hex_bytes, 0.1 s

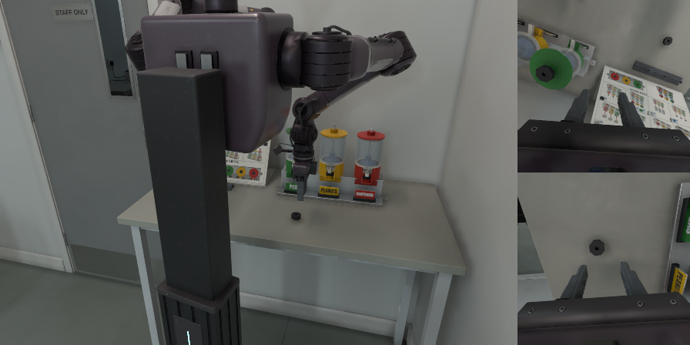R 135 536 1069, 0 100 0, 27 0 96, 51. L 23 283 1302, 0 100 0, -100 0 2, 45. Base. Camera 1491, -1 39 92, 100 2 0

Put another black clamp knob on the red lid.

8387D387C8008008008A37D48477E27FC8055F2982800800800
